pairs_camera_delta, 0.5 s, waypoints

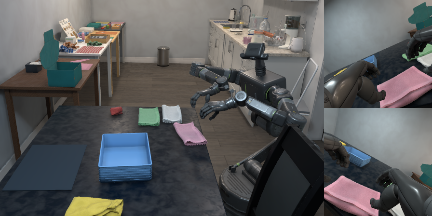R 223 -4 1971, -37 93 1, -88 -34 -33, 47, tips 15 16 124, 21 77 125, 4 78 126, -13 78 122, -27 80 109. L 253 48 1842, -47 74 48, 88 35 33, 46, tips 15 -16 124, 21 -77 125, 4 -77 126, -13 -78 122, -28 -80 109. Base. Camera 1632, 2 -93 -37

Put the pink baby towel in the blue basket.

R: position x=-18 y=+102 z=+44 rotation rx=+0.9 ry=-0.5 rz=-3.2 grip=+7 thumb thumb_x=+0 thumb_y=-4 thumb_z=+0 index index_x=+0 index_y=+3 index_z=+0 middle middle_x=+0 middle_y=+2 middle_z=+0 ring ring_x=+0 ring_y=+3 ring_z=+0 little little_x=+0 little_y=+4 little_z=+0 | L: position x=-14 y=+103 z=+45 rotation rx=+0.8 ry=-0.6 rz=-3.6 grip=+7 thumb thumb_x=+0 thumb_y=+3 thumb_z=+0 index index_x=+0 index_y=-3 index_z=+0 middle middle_x=+0 middle_y=-3 middle_z=-1 ring ring_x=+0 ring_y=-3 ring_z=+0 little little_x=+0 little_y=-2 little_z=+0 | base forward=+0 left=+0 turn_left=+0.0
